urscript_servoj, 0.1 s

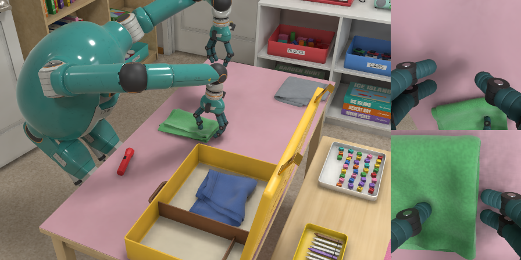R joints 137 37 -103 74 119 -78 63, 558 -9 24, -11 0 -99, 99 -7 -11, 50, tips 0 -34 145, 12 33 146, -12 33 146. L joints 142 80 -86 102 -66 97 34, 502 229 179, -1 -1 -100, 94 -34 -1, 39, tips 0 28 146, 12 -28 147, -12 -27 146. Torso joints 295. Base. Camera 1080 -1262 978, -34 74 -58, 91 41 -1
servoj([2.3983, 0.6529, -1.7994, 1.2923, 2.0805, -1.3530, 1.0913]) # right
rq_move(155) # right
set_thumb([0.000, -0.034, 0.145]) # right
set_index([0.012, 0.033, 0.146]) # right
set_middle([-0.012, 0.033, 0.146]) # right
servoj([2.4699, 1.3909, -1.4972, 1.7845, -1.1591, 1.7003, 0.5932]) # left
rq_move(177) # left
set_thumb([0.000, 0.028, 0.146]) # left
set_index([0.012, -0.028, 0.147]) # left
set_middle([-0.012, -0.027, 0.146]) # left
set_torso([0.295])
set_base([0.000, 0.000, 0.0000])

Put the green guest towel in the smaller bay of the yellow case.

servoj([2.3923, 0.6502, -1.8004, 1.2905, 2.0769, -1.3485, 1.0912]) # right
rq_move(154) # right
rq_move(178) # left
set_thumb([0.000, 0.029, 0.146]) # left
set_index([0.012, -0.027, 0.147]) # left
set_middle([-0.012, -0.028, 0.146]) # left
